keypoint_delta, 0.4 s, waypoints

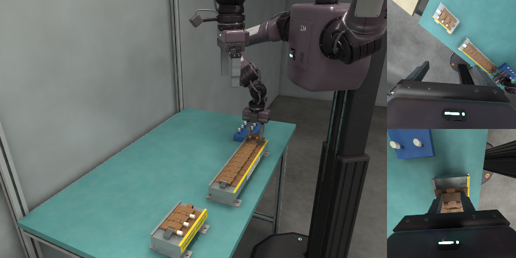R 256 587 1230, 0 100 -1, 89 0 -45, 43. L 88 203 787, 0 100 0, -11 0 99, 110. Base. Camera 684, -1 41 91, 100 3 0

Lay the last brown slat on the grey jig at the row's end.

R501507499512500495489500506 L500500500501500500501500500 B500500500
